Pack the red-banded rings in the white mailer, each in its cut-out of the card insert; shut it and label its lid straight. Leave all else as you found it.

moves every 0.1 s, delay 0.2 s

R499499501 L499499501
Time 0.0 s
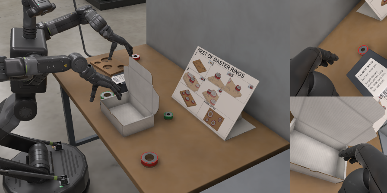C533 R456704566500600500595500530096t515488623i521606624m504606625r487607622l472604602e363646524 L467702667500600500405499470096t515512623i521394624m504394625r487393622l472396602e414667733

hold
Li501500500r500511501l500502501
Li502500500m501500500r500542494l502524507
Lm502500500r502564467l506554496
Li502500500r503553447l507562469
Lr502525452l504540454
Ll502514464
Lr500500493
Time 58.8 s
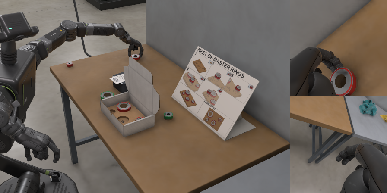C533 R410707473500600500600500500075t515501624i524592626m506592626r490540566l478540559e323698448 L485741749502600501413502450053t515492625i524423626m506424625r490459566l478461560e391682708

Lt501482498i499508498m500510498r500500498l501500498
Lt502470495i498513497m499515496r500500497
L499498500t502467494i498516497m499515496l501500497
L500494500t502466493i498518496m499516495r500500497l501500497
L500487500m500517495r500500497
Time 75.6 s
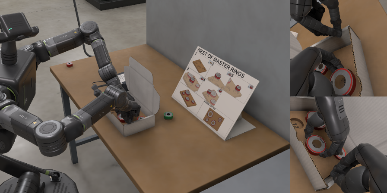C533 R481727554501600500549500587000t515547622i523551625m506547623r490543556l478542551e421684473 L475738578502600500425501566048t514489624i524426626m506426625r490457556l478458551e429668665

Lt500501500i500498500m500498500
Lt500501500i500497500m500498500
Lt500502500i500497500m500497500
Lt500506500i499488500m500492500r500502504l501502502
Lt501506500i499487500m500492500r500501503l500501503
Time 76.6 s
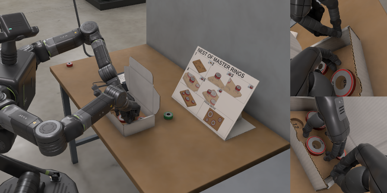C533 R481727554501600500549500587000t515547622i523551625m506547623r490543556l478542551e421684473 L475738577501600500425501566069t515496624i523409625m506415625r490459563l479461557e429668665

R484473484500506500500e486484484 L498455501t502471496i499516499m500513497r500500497l501500497e491479502
R474481473500510500500 L494456507500499500500t500507500i500498500m500495501r500500502l500500501e490479508
R467488463500514500500 L490466517500498500500m500490502r500500502l500500502e485484517
R464493459500515500500 L485482530500497500500l500500502e482493528
R464493459500516501500 L479495544500496500500t499508500r500500501l500500501e475497539
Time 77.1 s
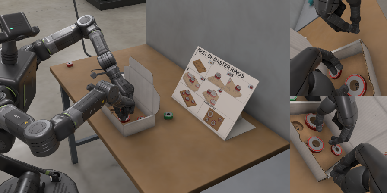C533 R473718546501600500558500582000t515547622i523551625m506547624r490543556l478542551e415679466 L474721579502600500424501565041t516478624i523420625m506422624r490460564l479461557e426660667

R463493459500516501500t504524487i497484492m499489493r500501499l500501499 L475502552500495501500
R463491459500516500500t502515492i498489495m499493496r500501498l500501498 L472502553499495501500
R462493458499516501500t501507496i500493498m499497499 L471503553500494501500
R463493458499516501500t500498499i503497499m500502501r500501498l500501498 L472500551500493501500
R463493458500515501500t499495500i501499500m500503502r500500501l500500501 L474497552501493501500e455510538
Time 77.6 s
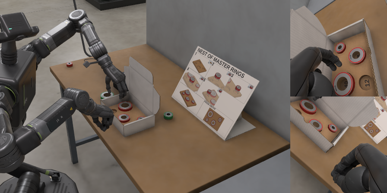C533 R455715524501600500578499562000t515547622i522551626m505547623r490543555l478542550e391679449 L463720602501600499419502559062t515492624i524415625m506415625r490459566l478461559e413659686

R463493458500515500500r500499503l501499503 L475496554501492501500e451514536
R463493458499516501500i500502500r500498504l501498504 L480494555501491501500e451519532
R463493458499516501500r500499504l501498504 L486493557500491501500e451522527
R464493457500516501500i500501500r500499503 L495493558500491501500
R464492457500516500500t500501500 L504493557500491501500
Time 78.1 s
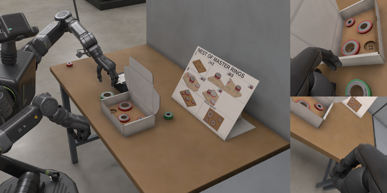C533 R436712503500600500593500538000t514541622i524549625m504550625r490542557l478541552e362684441 L451718629501600500412501547062t515492624i524415625m506415625r490459566l478461559e389667706

R464493458500516501500m501500500e448520508 L512495557501491501500
R464493458499515501500t501502500r500500501l501500501e453522512 L518496556501491501500
R467494461499514501500 L523498554501492501500
R471494465499513501500m500499500 L527500553501492501500
R480495475500509501500m500499499 L528502551501492500500
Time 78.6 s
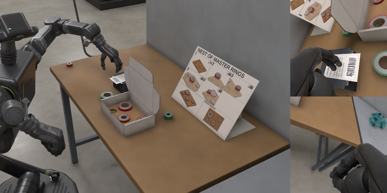C533 R417709481501600500599499510000t514541622i523548625m505550626r490542560l478540554e333694444 L455715659500600499405500532062t515492624i524415625m506415625r490459566l478461559e371678714

R491497488 L529503551501492500500
Rm500498499 L530504551501492500500e508495497
L531505551500493500500e512492496
L531506550500492500500
L530507549501492500500
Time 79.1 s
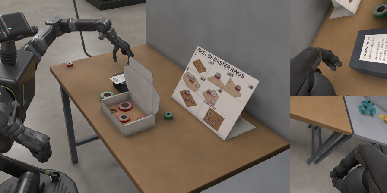C533 R410707473500600500600500500000t514541623i523548625m505550625r490542561l479540555e322698448 L470717685498600500402499519062t515492624i524415625m506415625r490459566l478461559e373678714

L530507549501492500500
L528507547501493499500
L526507543501493499500
L523507538501493500500
L517505527501495500500
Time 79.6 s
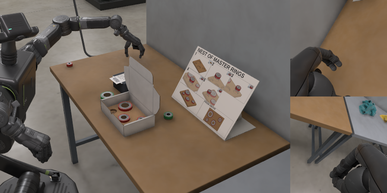C533 R410707473500600500600500500000t514541623i523548625m505549625r490542561l479540555e323698448 L485721710498600500400498506062t515492624i524415625m506415625r490459566l478461559e383675710

L508502512
L502499502
Ri501502501 L500498499500499499500e498496500
hold
hold
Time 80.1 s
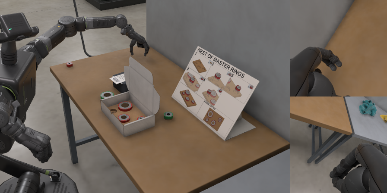C533 R410707473500600500600500500000t514541623i523548625m505549625r490542561l479540555e323698448 L491722719498600500400498501062t515492624i524415625m506415625r490459566l478461559e391675707

hold
L500500500
R500500499
Rt500502500i499499500
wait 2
B499498503
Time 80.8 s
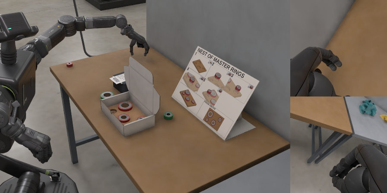C533 R410707473500600500600500500000t514541623i524550626m505550625r490542561l479540555e322697448 L491722719499600500400499500062t515492624i524415625m506415625r490459566l478461559e391674707

B495492513
R500499499 B489482528
B484472543
Ri499498500 B480465554
B477459564
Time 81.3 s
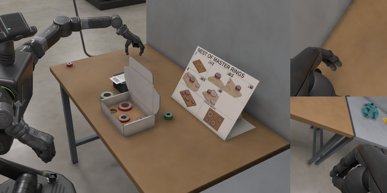C533 R413707473500600499600500505000t514542623i524550626m505550626r490542561l479540555e325697444 L480724723498600499400498494062t515492624i524414625m506415625r490459566l478461559e384674705

B475454570
B475452573
B475452573
B476455570
B478459563
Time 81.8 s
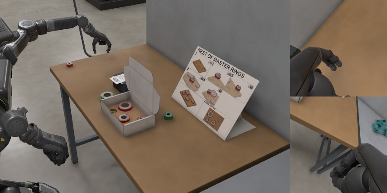C533 R425707469500600500595500530000t514541623i523549625m505550626r490542561l479540555e347697421 L428722729499600499405499470062t515492624i524415625m506415625r490459566l478461559e341674689

B481465554
B485473542
B490483528
B495492513
hold
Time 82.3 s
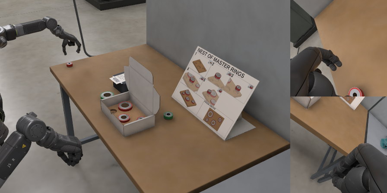C533 R436707469500600500587500549000t514541623i523549625m505550626r490542561l479540555e371697406 L386722723499600499413499451062t515492624i524415625m506415625r490459566l478461559e307674666

hold
hold
hold
hold
L498517500t500496500i500504500m500504500
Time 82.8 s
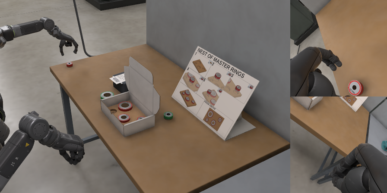C533 R437707470500600500587500550000t514541623i523549625m505550626r490542561l479540555e373697404 L384723724499600499413499450062t515492624i524414625m506415625r490459566l478461559e304674663

L497535502t500490499i500505500m500504499
L497540502t500497500i500502500m500502500
L499531501t500493500i500504500m500504500
L499522500t500503500i500501500m500500501
L499516500t500502500
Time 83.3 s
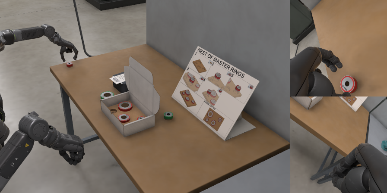C533 R437707470500600500587500550000t514541623i523549625m505550626r490542561l479540555e373697404 L383735724499600499413498450052t515486624i523418625m506418625r490459566l478461559e304678664

L500509500i500499500
hold
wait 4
L501499499
hold
hold
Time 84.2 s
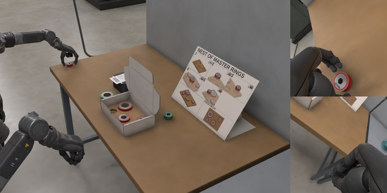C533 R437707469500600500587500550000t514541623i523549625m505550626r490542561l479540555e373697404 L383741724499600499413499450054t515488624i524419625m506419626r490459566l478461559e304681664

hold
Lt500494500i500505500m500506499
hold
Li500505500
Lt500496500i500505500m500505500
Lt500497500i500505500
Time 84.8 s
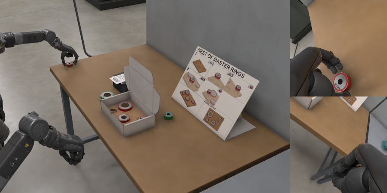C533 R437707469500600500587500550000t514541623i523549625m505550626r490542561l479540555e373697404 L383741724499600499413499450044t515483624i523423625m506424625r490459566l478461559e304681664

Lt500497500i500505500m500504500
Lt500496500i500505500m500504500
Lt500496500i500505500m500504500
Lt500501500i500505500m500504500
Li500505500m500504500
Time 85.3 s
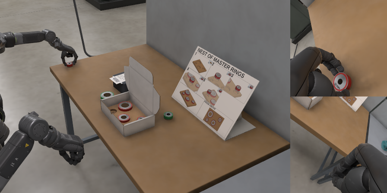C533 R437707469500600500587500550000t514541623i523549625m505550626r490542561l479540555e373697404 L383741724499600499413499450034t515479624i523430625m506430625r490459566l478461559e304681664

Lt500496500i500501500m500501500
Lt501486498i500502499m500503499r500500498l501500498
Lt502479495i499505498m500505498r500500497
Lt502480495i499507498m500507497l501500497
L500497499t501481495i499510497m500510496r500500497
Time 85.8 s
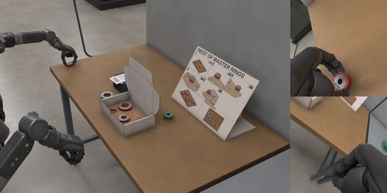C533 R437707469500600500587500550000t514541623i523549625m505550626r490542561l479540555e373697404 L383741724499600499413499450030t515477624i524433625m506431625r490459565l479461558e304681664

L500492499t501483496r500500497l501500498
L500483500m500511497l500500498
L500473500i498509498r500500497l500500498e499489499
L504469494501501500500e500487500
L512471483500504500500t501482495r499500497l500499498e500488499
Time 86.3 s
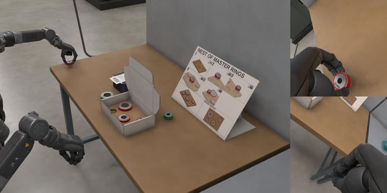C533 R437707470500600500587500550000t514541623i523549625m505550626r490542561l479540555e373697404 L383737724499600499413499450028t516476624i524434625m507432625r491460561l479461555e304680664

L521477471500507500500
L528484462500509500500
L532488456500510500500r500499499l500499498
L531490454500510501500e509492500
L530491453500510500500e510491500
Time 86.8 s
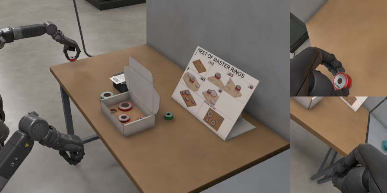C533 R437707470500600500587500550000t514541623i523549625m505550626r490542561l479540555e373697404 L393726712499600500409499459028t516476624i524434625m507432626r490460558l479460553e304675663

L529492453500510500500m499510496r500499499l500499499e511491499
L528494452499511500500e513493499
L528493452499511500500e515493498
L528494451500510500500r500498499e517492498
L527493451500510500500e518491497
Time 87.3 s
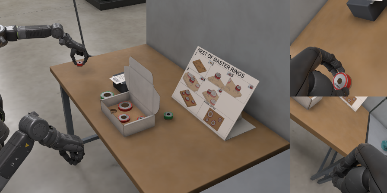C533 R437707469500600500587500550000t514541623i523549625m505550626r490542561l479540555e373697404 L408722687498600500403498477028t516476624i524434625m506432625r490458556l478458551e309671663

L526493451499510500500e521492497
L526494450499510500500e523493496
L526494451500510499500e523492495
L526494450500510499500e527490493
L526492451500511500500e530492492
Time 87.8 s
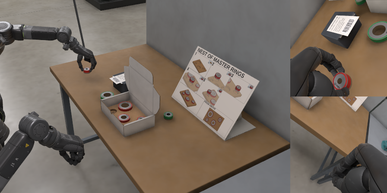C533 R437707469500600500587500550000t514541623i523549625m505550626r490542561l479540555e373697404 L422720662498600500400498495028t516476624i524434625m506432625r490456555l478458550e319667661

L526493451500511500500e531492490
L527494452500510500500e532494489
L527494452499510500500e533493486
L527494452499511500500t500482495
L527495452500511499500
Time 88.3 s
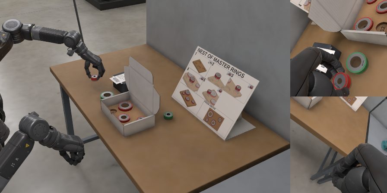C533 R437707469500600500587500550000t514541623i523549625m505550626r490542561l479540555e373697404 L436717636498600501401498513028t516476624i524434625m506432625r490456555l478458550e335663657

L528497452500511499500
L528499452500511499500e538502478
L527500454500511500500e535501476
L525502456500510499500e534502475
L522505461500509499500
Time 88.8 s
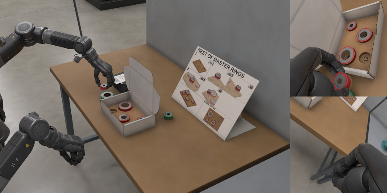C533 R437707469500600500587500550000t514541623i523549625m505550626r490542561l479540555e373697404 L450716611498600501406498533028t515476624i524434625m506432625r490456555l478458550e353662647

L518505468499507499500
L512505477499506500500
L506503487
L502501494
L500498498500500499500
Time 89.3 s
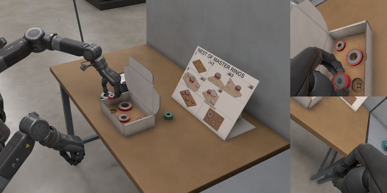C533 R437707469500600500587500550000t514541623i523549625m505550626r490542561l479540555e374698404 L460719594498600500411498545028t515476624i524434625m506432625r490456555l478458550e368666636

hold
L499498501
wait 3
L498498501
L497498501
hold
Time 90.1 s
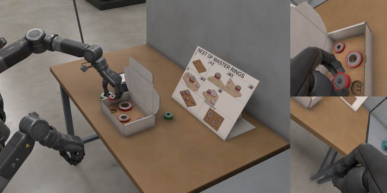C533 R437707469500600500587500550000t514541623i523549625m505550626r490542561l479540555e374698404 L461719593499600500411499546028t515476624i524434625m506432625r490456555l478458550e369666635

hold
hold
L498511501501501499500
L497524501501501498500e500508503
L497532501e501512503
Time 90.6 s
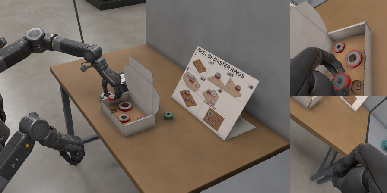C533 R437707469500600500587500550000t514541623i523549625m505550626r490542561l479540555e374698404 L461720594499600501411499546028t515476624i524434625m506432625r490456555l478458550e368666636

L498529501t499482495e501512502
L499523500e503511500
L499514500
L499506500
hold
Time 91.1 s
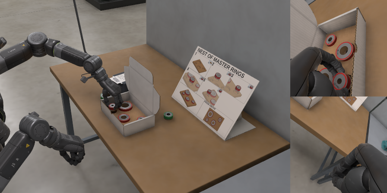C533 R437708469500600500587500550000t514541623i523549625m505550626r490542561l479540555e374697404 L460734594500600501411500546028t514476624i524434625m506432625r490456555l478458550e369672637

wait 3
L499499500
L499499500499500500500
L499500500t502482496m500511496
L498502500
L498503500
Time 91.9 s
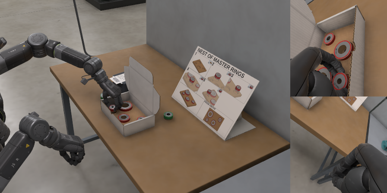C533 R437707469500600500587500550000t514541623i523549625m505550626r490542561l479540555e374697404 L460735594500600501411500546028t514476624i524434625m506432625r490456555l478458550e369673637

L499504500
L499503500
L499503500
hold
L499500501
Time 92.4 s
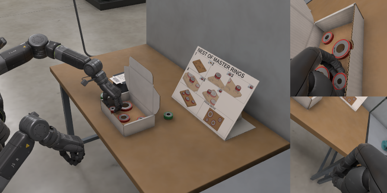C533 R437707469500600500587500550000t514541623i523549625m505550626r490542561l479540555e374697404 L460738594500600501411500546028t514476624i524434625m506432625r490456555l478458550e369674637

hold
hold
R514496515503500501500t500501499i501502500m500500499 Lt500490498i499504499m500505498
R530494530505500503500t500494501i501508502m500507500r500500502l500500502 Lt499500500i500501500m500501500
R539493539507500504500t500487501i501516501m501516501r500499505l501498503 Lt500501500i500499500m500499500
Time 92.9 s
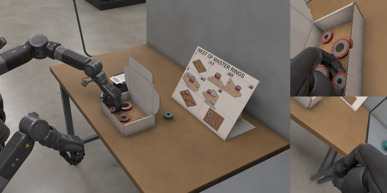C533 R438707470500600500587500549000t514541623i523549625m505550626r490542561l479540555e374697404 L460738594500600501411500546028t515476624i524434625m506432625r490456555l478458550e369675637

R539493539507500504500t500485501i502518501m501513501l500498503 Lt500501500i500498500m500498500
R537493538507500504500i500514500m501512500r500499503l500499503 Lt500502500i500497500m500497500
R537493539508500504500t501494500i500508499 L498499500t500502500i500497500m500497500
R536493538508501503500r500500501 Lt500506500i500493500m500495500r500502504l500501503
R537493538508501503500 L498498500
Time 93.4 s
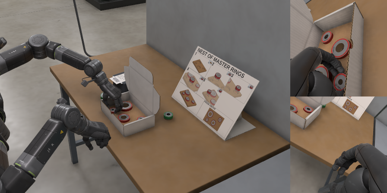C533 R457705489492599512587501550024t514526624i524566626m506566626r490540565l479539559e397688410 L460738594500600501411500546033t515479625i524431625m506429626r490456555l478458550e369675637

R538493537508500504500m500501500 L499488500r500502507l501502506
R539494536508500504500e535489526 L499476501t500500499l501501503
R540494535508500503500 L499462500t500498500
R540493534508501503500 L498455501r500500502l501501503
R540495535508500504500 L496457507498497499500r500500502e492480502
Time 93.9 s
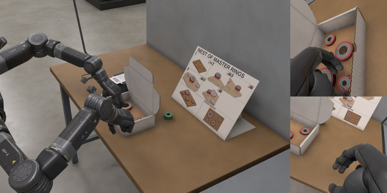C533 R477702508484595525587501550028t515525624i524568626m506568626r490541566l478539559e418682423 L460732594500600501411500546043t515483624i524425625m506425626r490459563l479460556e369673637

R541495535508500503500 L493465515496493499500
R541494535508500503500e527494539 L489476525493488500500r500500502l500500502
R539494535508500503500 L486483531491485500500r500501501
R539494536508500503500 L485487535490483500500r500501501
R538496537508501504500 L486487535490483499500
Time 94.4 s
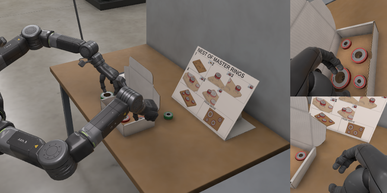C533 R499700526477590538586501550028t515525624i524568626m506569626r490541566l478539559e433679441 L458715601501600494406503535042t515482625i524425625m506425626r490459565l479461559e363664640

R535495539508501504500 L489487535490483499500e478498515
R530496540508500503500 L492486535489484499500e480498512
R522496536507500503500 L495486535489484499500
R514496529505500502500 L498486535489483499500
R507497519503500501500 L502487534489483499500
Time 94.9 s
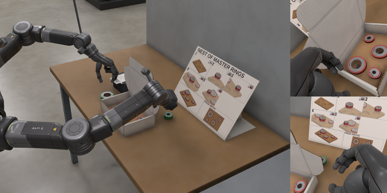C533 R517698547470582550586501551028t515525624i524568626m506569626r490541566l478539559e445679468 L453709618507597476400508505042t515482625i524425625m506425626r490460566l479461560e350662650

R503498510502500500500 L506488533489484499500
R500498503 L511490530489485499500
R499499501 L516490527489484499500
L521490522488484499500
L523490516487485498500e518503491
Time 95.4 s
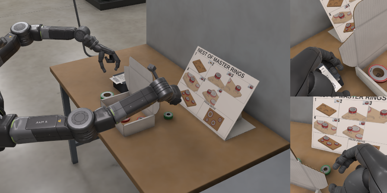C533 R520698554468579553586500551028t515525624i524568626m506569626r490541566l478539559e446678481 L457703634517590461404508475042t515482625i524425625m506425626r490460566l479461560e346664653

L523491506488487498500e519501489
L520490498489489499500e518498488
L514492495492492499500e514499491
L507494497496495499500e508500495
L502497499
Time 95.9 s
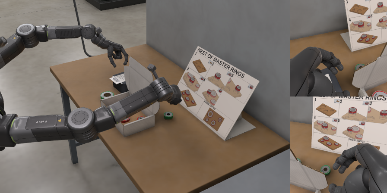C533 R520698554469579553586500551028t515525624i524568626m506569626r490541566l478539559e446678481 L469698639529580448412501452042t515482625i524425625m506425626r490460566l479461560e353665648

L500497500500499500500
hold
hold
hold
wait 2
R496498500
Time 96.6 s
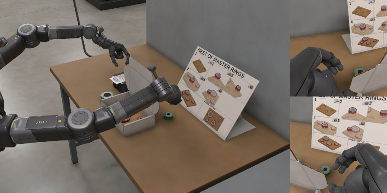C533 R520698554469579553586500551028t515525624i524568626m506569626r490541566l478539559e446678481 L470697638531579447414500449042t515482625i524425625m506425626r490460566l479461560e355664647

hold
R497498500
hold
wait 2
R495501506t500504501i500496500m500496500 L502501494t500495500i500504500m501505500
R491504511t501504499i500497499m500497499 L506503488t500489500i500510500m501510500
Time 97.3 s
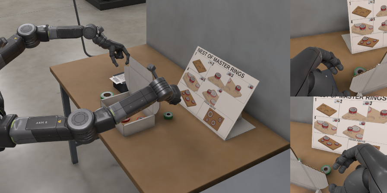C533 R519697554469579553586500551028t515525624i524568626m506569626r490541566l478539559e446678481 L470697638531579447414500449042t515482625i524425625m506425626r490460566l479461560e355664647

R489506514500501500500t502515496i499491497m500492497r500500498l500501498e500502497 L508505485t500494499i500502500m500503499
R490505514t500502500i500498500m500499500r500499500l501500500 L508505485t501484496i499508498m499508497r500500498l500500498
R490503514t501510498i499495499m500495499r500500498l501500499 L507505485t500498500i500503500m500503500r499500500l500499500
R490504513t499494502i500503501m500502501r500500501l500500501 L507505485t501493498i500505499m500505499r500500499l500500499
R493502509i500503501m500502501l500500501 L504503491t502485495i499508498m500508498r500499498l500499498
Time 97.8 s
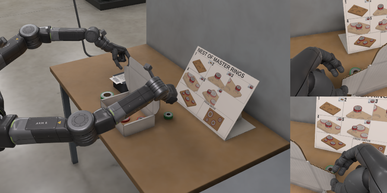C533 R516700560469579553586500550014t516534623i523562624m506563624r490540565l479539559e446679479 L474700632531579447414500449021t515469623i523433624m506433624r490460565l479461559e358665645

Rm500503501 Lt500503501i500499501m500499501r500500501l500500501
Lt500495499i500503500m500503500r500500499l501500500
Lt501488496i499507498m500507498r500500498l500500498
Lt499506502i501499501m500498501r500500501l500500501
Rt500505500i500494500m500495500 Lt499505503i501501501m500501501
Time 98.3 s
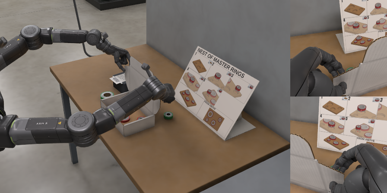C533 R514701563469579553586500550020t515529624i523565626m506565625r490540566l479539560e446680479 L476701629531579447414500449011t516464622i523437625m506438624r490460565l479461559e360665643

Lt499506502i501497501
Ri500494499m500495500 Lt502485495i499507498m500509497r500500499l501500499
Rt500504500i500494499m500495500 Lt500499500i500501500m500501500r500500501l501500500
Ri500494500m500495500 Lt499500502i500502501m500503501
Rt500503500i500501500m500495500 Lt499509503i501501502m500497502r500500501l500500501
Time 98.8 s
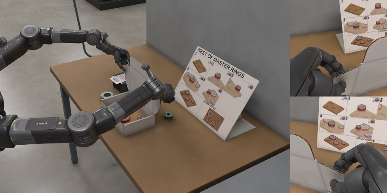C533 R514701563469579553586500550010t515534624i523559625m506560625r490540566l479539560e446680479 L476701629531579447414500449001t516459622i523442624m506443624r490460565l479461559e360665643

Rt500504500m500495500 Li500503501
Rm500495500 Lt500504500i500505500
Rt500504500 Li500507500
Rt500505498i500497499m500497498 Lt501486496i499506497m500507497r500500499l500500499
Rt502518493i499491497m499491495r500500498l500500498 Lt500497500i500503499m500503500r499500500l500501500
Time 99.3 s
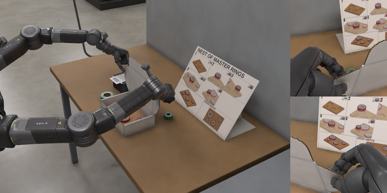C533 R514701563469579553586500550003t515538624i524559625m506553626r490540566l479539560e446680479 L476701629531579447414500449009t515467624i524445626m506440626r490460566l479461560e360665643

Rt504529485i497485494m498486491r500500497l501500497 Lt500496500i500502499m500505500r499500500l500501500
Rt504531484i497486494m498483490 Lt500504501i499500500m500503501
Rm497482489r500500497l501501497 Lm500505500
Rr500500497 Lt501493497i498505498m500503498r501500500l501499499
Rt504530484l500500498 Lt502478492i498511496m499507495r501499497l501499498
